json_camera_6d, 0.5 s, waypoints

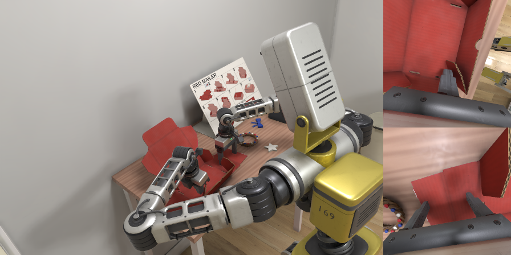R 162 130 1319, 12 84 53, -65 47 -60, 88. L 31 237 1121, 28 69 67, 76 27 -59, 0. Base. Camera 843, -12 -84 -53
{"right": {"position": [0.162, 0.130, 1.319], "rotation": [0.751, 0.271, -0.602, -0.649, 0.473, -0.596], "gripper": 0.088}, "left": {"position": [0.031, 0.237, 1.121], "rotation": [0.590, -0.675, 0.443, 0.757, 0.271, -0.595], "gripper": 0.000}, "base": [0.000, 0.000, 0.000]}

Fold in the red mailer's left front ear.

{"right": {"position": [0.163, 0.144, 1.329], "rotation": [0.753, 0.270, -0.600, -0.647, 0.473, -0.598], "gripper": 0.088}, "left": {"position": [0.001, 0.243, 1.112], "rotation": [0.591, -0.670, 0.449, 0.757, 0.267, -0.597], "gripper": 0.000}, "base": [0.000, 0.000, 0.000]}
